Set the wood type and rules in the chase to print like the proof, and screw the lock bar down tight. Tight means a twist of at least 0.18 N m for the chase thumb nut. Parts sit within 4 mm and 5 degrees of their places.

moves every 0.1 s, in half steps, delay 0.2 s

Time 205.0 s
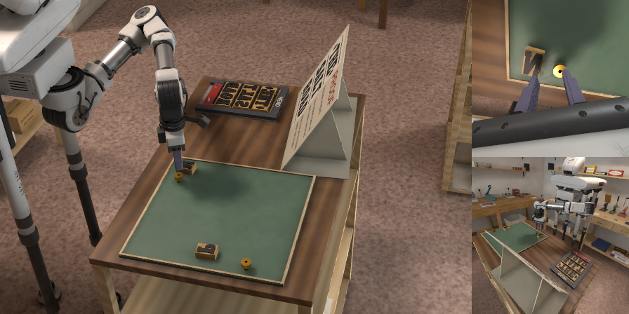C538 R446793621500600501517501401038e426728710

hold
hold
hold
R500506500
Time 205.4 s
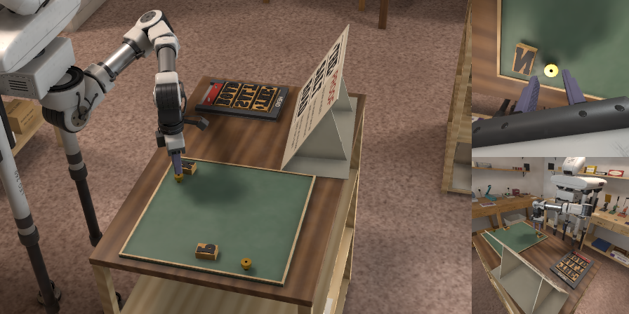C538 R446793619500600500522500402038e430731707

R500512500
R499520498
R499524498
R499526498
R500526500
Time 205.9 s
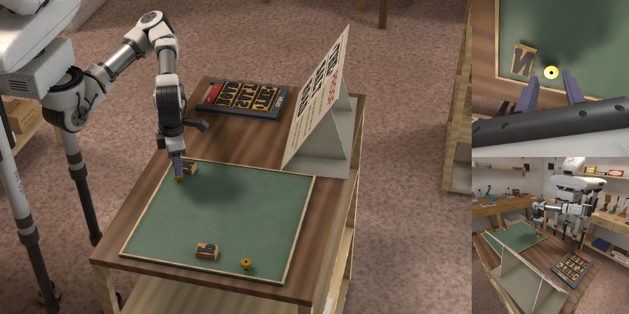C538 R446796618500600500522500402038e430732707

R500522500
R502516499
hold
hold
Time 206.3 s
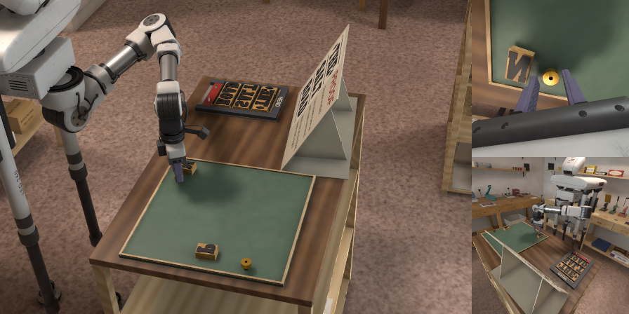C538 R446801618500600500522500402038e431734707

R501500502502500499479
hold
R500500500
hold
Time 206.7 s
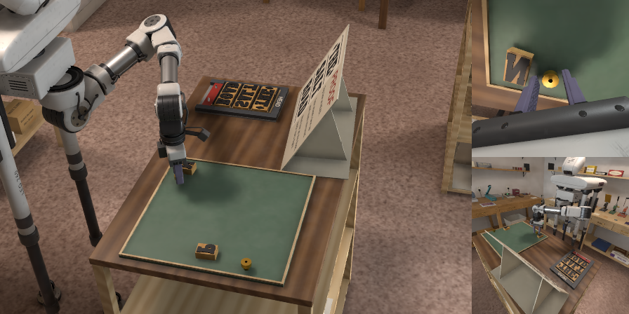C538 R446802618500600500522500402038e432734707

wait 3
R500500500500500500490
hold
hold
R500490500
R500478500
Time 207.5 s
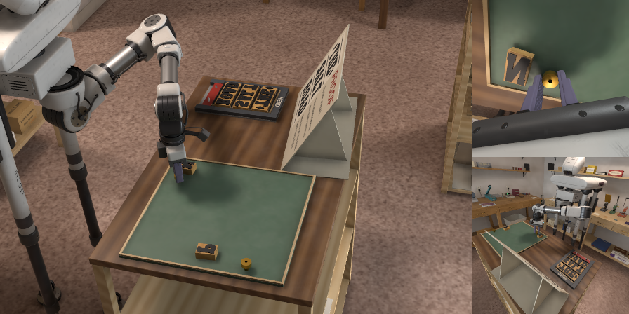C538 R446802618500600501522500402025e432734706

R499466503500498500500
R499458507500494500500
R503458523500484500500
R509462545500470500500
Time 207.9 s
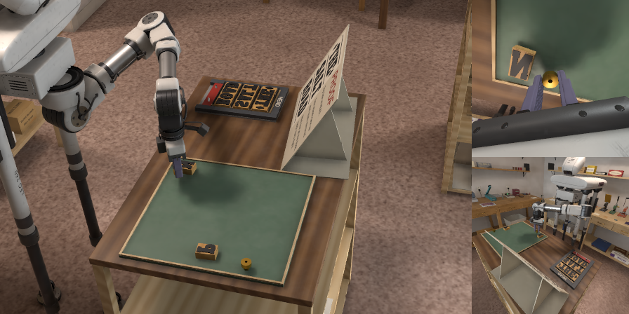C538 R446797619500600500523500403025e431732707

R513476576498452501500
R517488601498434501500e407502564
R522496621500420500500
R526500632500412500500
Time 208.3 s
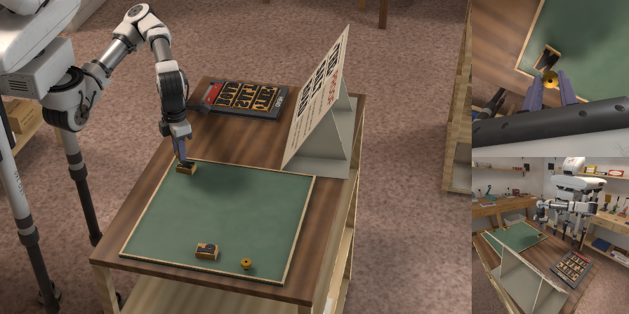C538 R448790631500600500549500413025e420729714

R524500638500408500500
R524500638501408502500
R524500638503410501500e413494519
R526500637502410499500
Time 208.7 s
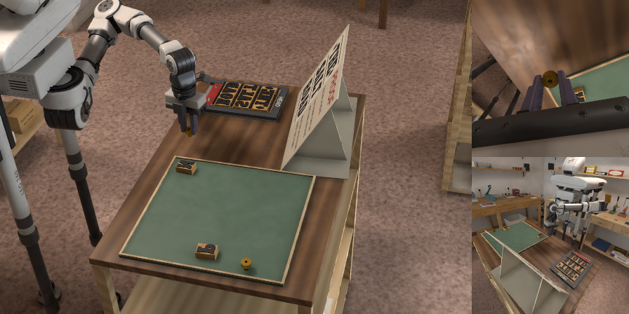C538 R453790659500600499592499461025e396729726

R524500638502408499500
R524500638500408500500
R525502631500412500500
R525504622500418500500
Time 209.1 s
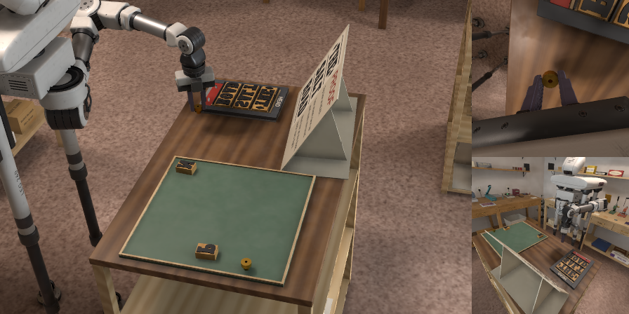C538 R458790689500600500596500528025e379727729

R521504599502434499500
R515504575502452499500e498502501
R509502545502470499500e501506502
R505502520500486500500
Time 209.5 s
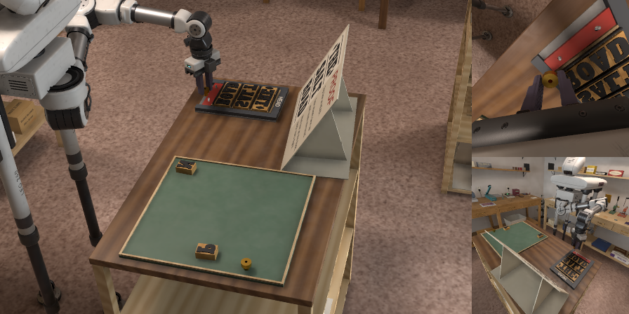C538 R462791711500600499570501572025e374726728

R501500506
R501500502500498500500
hold
hold
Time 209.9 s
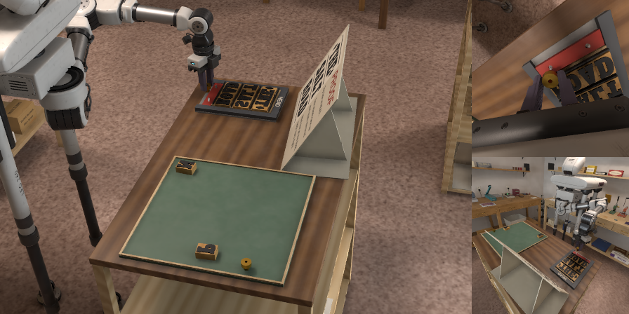C538 R463791717500600500559500581025e374727729

R501506497
R501512497503502501500
R502518499
R500518500500500500500
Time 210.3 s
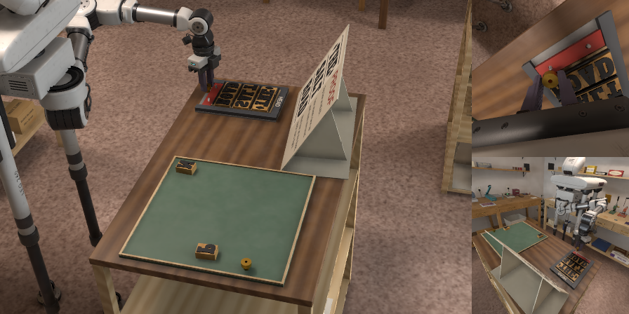C538 R463792717500600500558500581025e374727729

R500516500
R500512500
R500510500
R500508500
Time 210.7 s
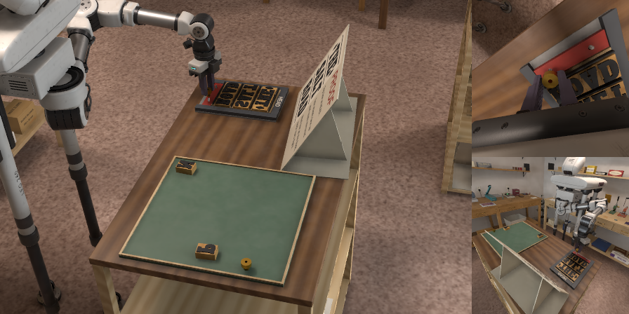C538 R463796717500600500558500581025e375728729

R500508500
R500508500
R500506500
R500504500
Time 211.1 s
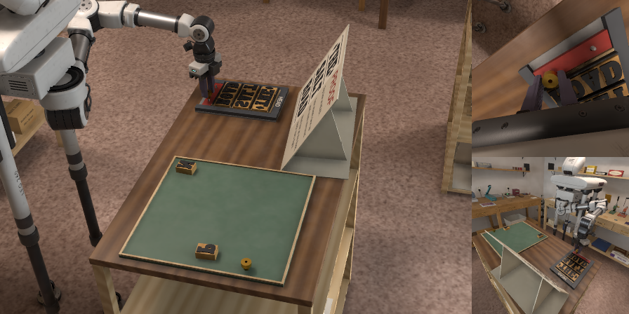C538 R463798717500600500558500581025e375729730

hold
R500502500
hold
hold
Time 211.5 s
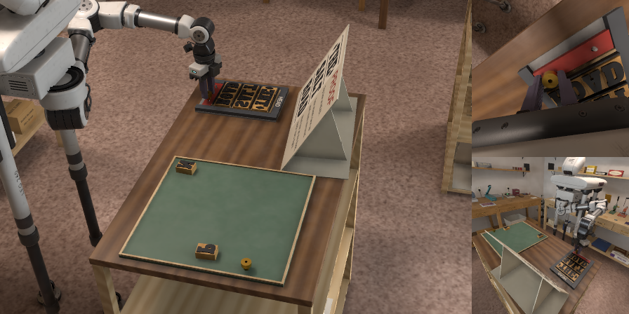C538 R463799717500600500558500581025e375729730

R498498501500542500500
R498498501500586500500
R500500500503602501500
R500500500503604501500
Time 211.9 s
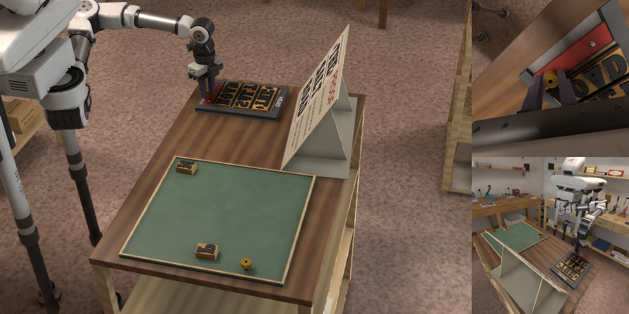C538 R463799717500600500574500567024e375730730

R500500500500604500500
R500500500500604500500
R497500499500604500500
R497500499501604502500
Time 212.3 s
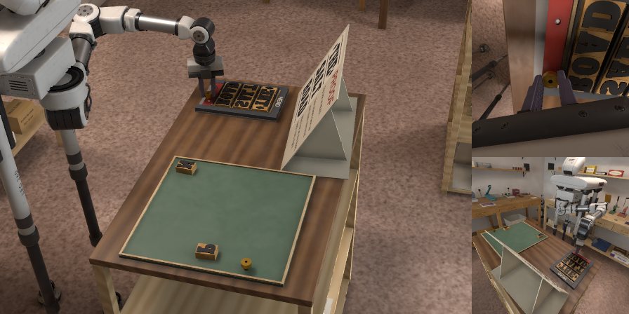C538 R464799717500600500600500496023e375735732

R497500499501604502500
R497500499501606502500
R497500499501606502500e503526505
R497500499501604502500
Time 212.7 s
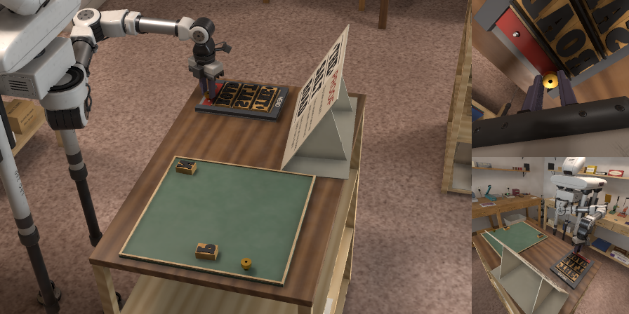C538 R464799717500600500568500427023e375739733

R496500502501604502500
R496500502501604502500
R496500502503604501500
R496500502503604501500
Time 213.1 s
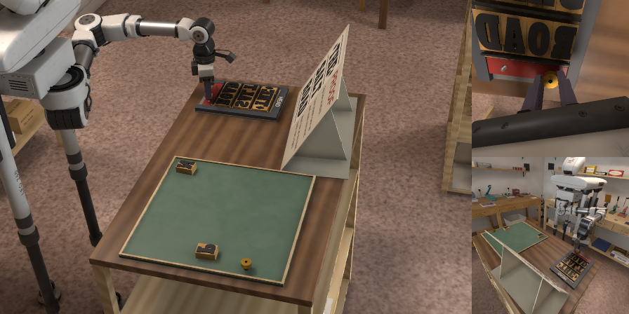C538 R464799717500600500507500400023e375744734

R496500502503604501500
R496500502503604501500
R496500502503604501500
R497500504503604501500
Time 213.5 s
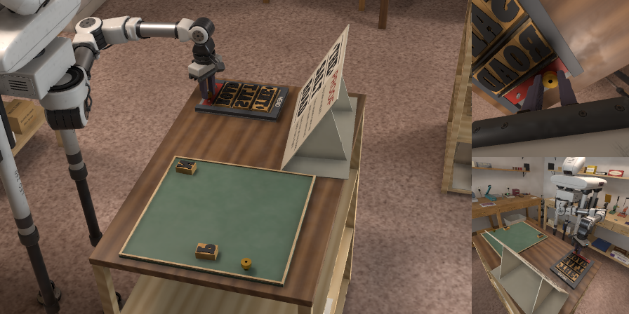C538 R464799717501600500428500431023e375747734

R497500504503606501500
R497500504503606501500
R497500504503604501500
R497500504503604501500
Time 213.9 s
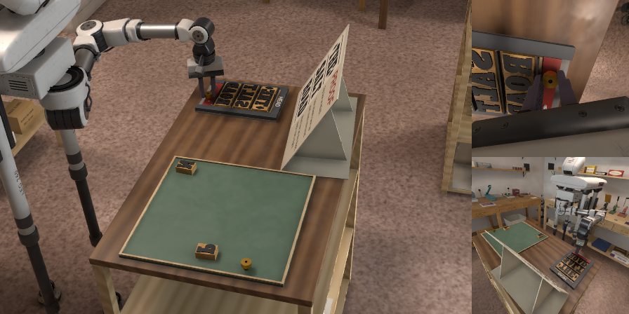C538 R464799717500600499400500492023e376750734

R499500503503604501500
R499500503503604501500
R499500503503604501500
R499500503503598501500
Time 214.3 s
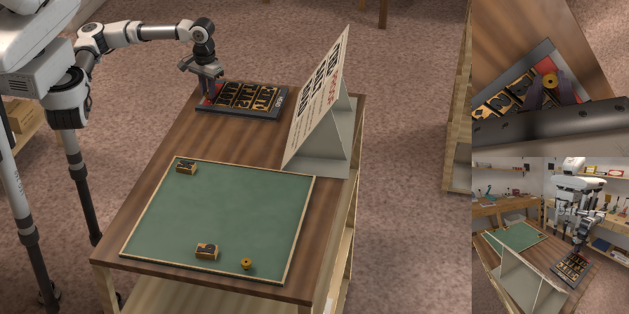C538 R464799717500600499430500571023e376752734

R499500503502562499500
hold
hold
hold
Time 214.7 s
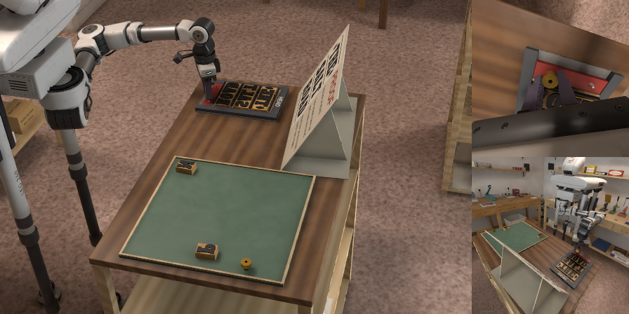C538 R464799717500600499479501598023e376754735

R499500503503500501510
R499500503503500501508
hold
hold
hold
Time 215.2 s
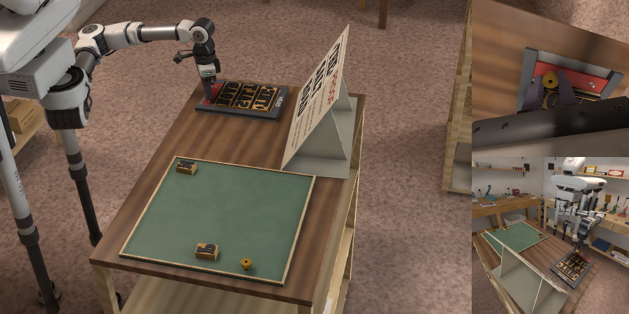C538 R464799717500600500480500598024e376754735

hold
R500500500500474500500
R500500500499430498500
R500500500499398498500e496498500
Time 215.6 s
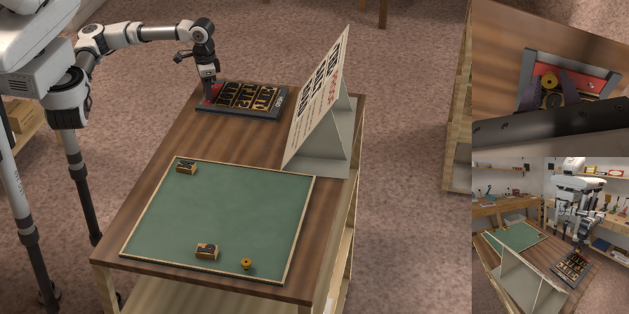C538 R463799717500600501477499597031e376753735

R500500500500388500500
R502500499498388501500
R502500499499388498500
R499500498499388498500
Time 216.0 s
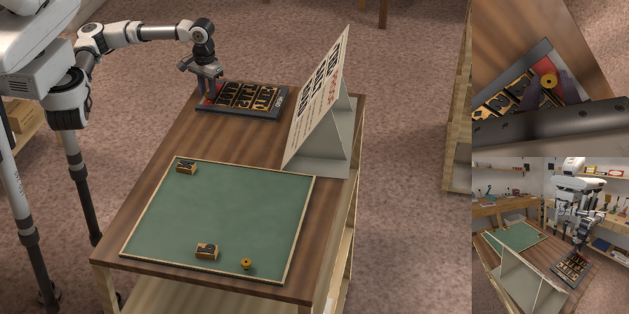C538 R463799717500600501418499557031e376752734

R499500498499388498500
R500500500499388498500e502494499
R501500502498388501500
R500500500497388499500
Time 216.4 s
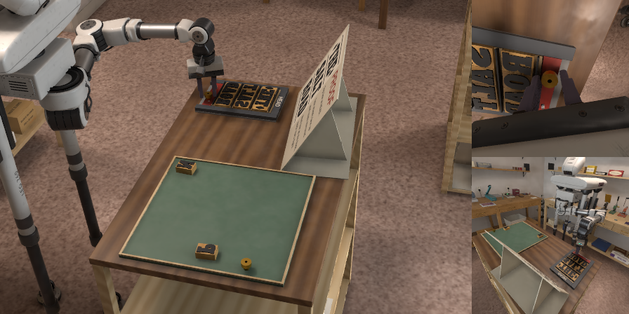C538 R463799717500600501403500477031e376749734

R500500500499388498500
R500500500500386500500
R500500500500386500500
R500500500499388498500
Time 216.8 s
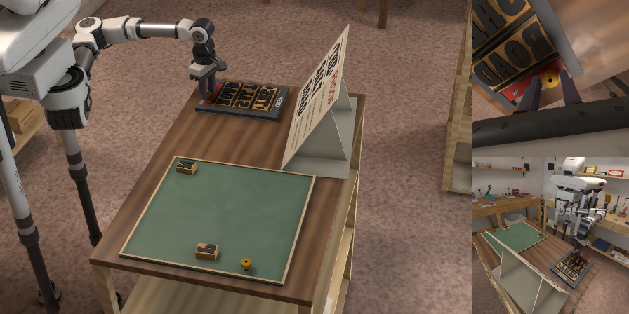C538 R463799717500600500452500412031e375747734

R500498500499388498500
R500500500499388498500
R500500500500388500500e499488498
R500500500498388501500
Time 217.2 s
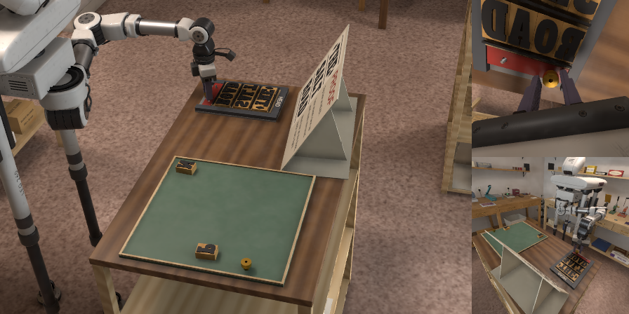C538 R463799717500600500533500406031e375743733

R500500500497388499500
R500500500499388498500
R500500500500388500500
R500500500500386500500
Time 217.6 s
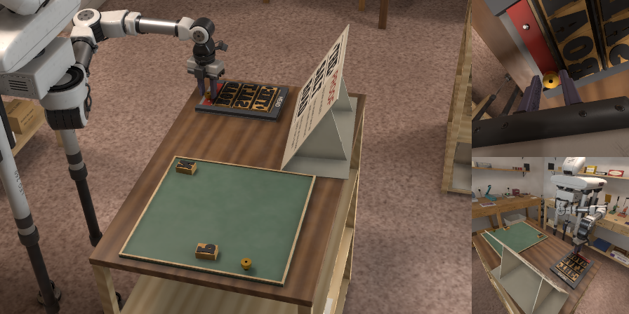C538 R463799717500600500592500461031e375740733

R500498500500386500500
R500500500500388500500
R502500499499388498500e499480494
R500500500499412498500
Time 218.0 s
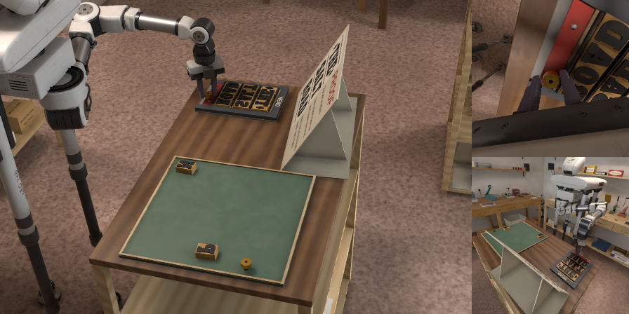C538 R463799717500600501590500543031e375734731

R500500500500458500500
R500500500500490500500
hold
R500500500500500500486
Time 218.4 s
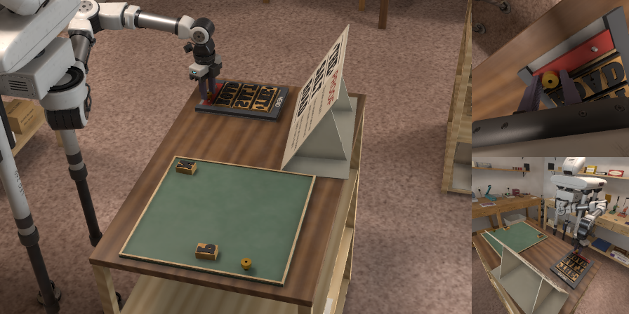C538 R463799717500600501559500581031e375730730

hold
hold
hold
hold
hold
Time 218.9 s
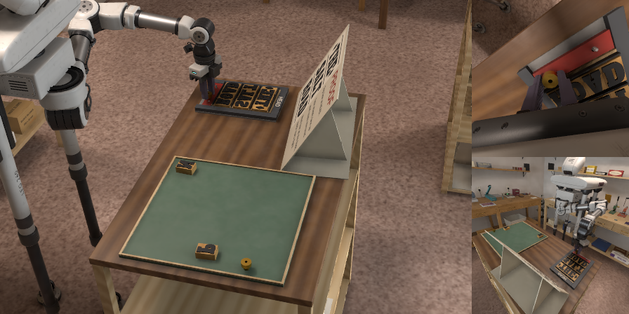C538 R463799717500600500558500581024e375730730

hold
R500500500500500500490
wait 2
R500500500500544500500
R500500500500586500500
R498500501500602500500
R498500501500604500500
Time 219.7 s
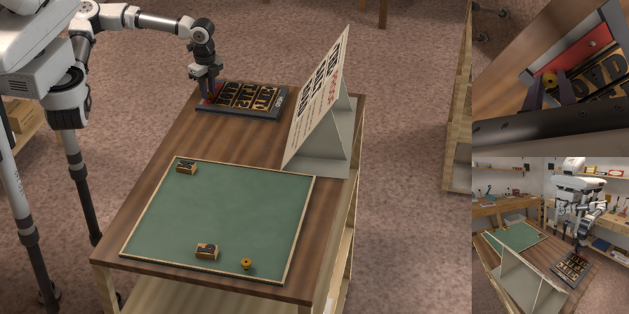C538 R464799717500600500575500567023e375731730

R498500501501606502500
R498500501503604501500
R498500501503604501500
R498500501501604502500
